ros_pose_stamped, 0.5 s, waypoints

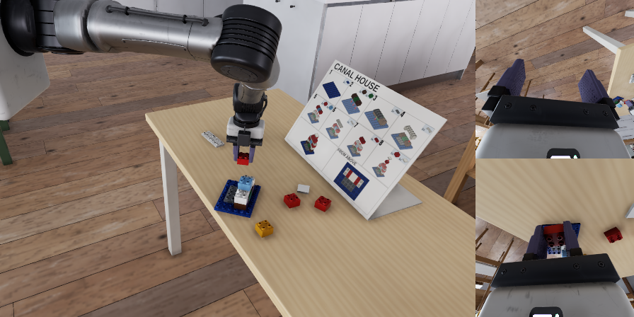R 176 -596 78, 0 0 -100, -7 -100 0, 30. L 521 177 300, 7 -6 -100, 7 -100 7, 94. Base. Camera -675 -606 640, 83 3 -56, 6 -100 5
right_pose: {position: {x: 0.1765, y: -0.5960, z: 0.0779}, orientation: {x: -0.999, y: 0.037, z: -0.001, w: 0.002}}
right_gripper: {position: 0.0303}
left_pose: {position: {x: 0.5207, y: 0.1773, z: 0.2996}, orientation: {x: 0.998, y: 0.035, z: 0.035, w: 0.033}}
left_gripper: {position: 0.0940}
base: {forward: 0.0000, left: 0.0000, turn_left: 0.000}

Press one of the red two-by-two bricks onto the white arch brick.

right_pose: {position: {x: 0.1213, y: -0.6143, z: 0.0802}, orientation: {x: -0.995, y: 0.101, z: -0.002, w: 0.003}}
right_gripper: {position: 0.0000}
left_pose: {position: {x: 0.5207, y: 0.1773, z: 0.2997}, orientation: {x: 0.998, y: 0.035, z: 0.035, w: 0.032}}
